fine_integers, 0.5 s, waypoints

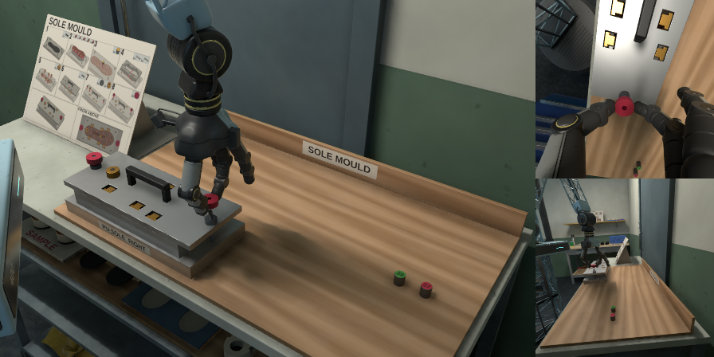R 474 181 145, 0 0 -100, 71 71 0, 26, tips 0 -26 175, 30 95 177, 0 23 177, -30 95 176. Base. Camera 314 -640 729, 26 79 -55, 95 -32 0
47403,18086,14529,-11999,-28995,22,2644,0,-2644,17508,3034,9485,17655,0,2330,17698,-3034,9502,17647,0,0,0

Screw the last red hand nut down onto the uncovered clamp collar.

47419,18077,14279,-12003,-29028,-4,1186,0,-435,16652,3034,9476,17662,0,-978,16243,-3034,9464,17663,-14,4,-3
